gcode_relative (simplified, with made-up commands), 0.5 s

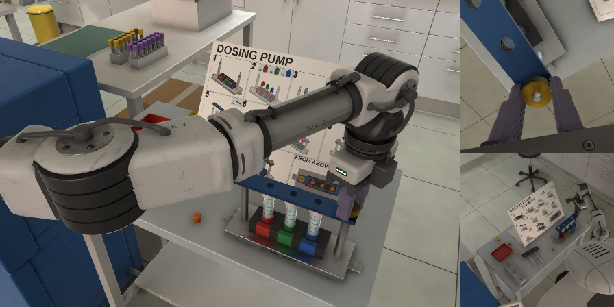R 633 -550 140, -1 0 -100, 95 -32 -1, 27. Base. Camera 167 -597 579, 68 41 -61, 50 -86 -1

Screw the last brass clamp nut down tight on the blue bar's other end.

G91 G1 X0.0 Y0.0 Z2.0 A0.0 B0.0 C-0.9 S38.3
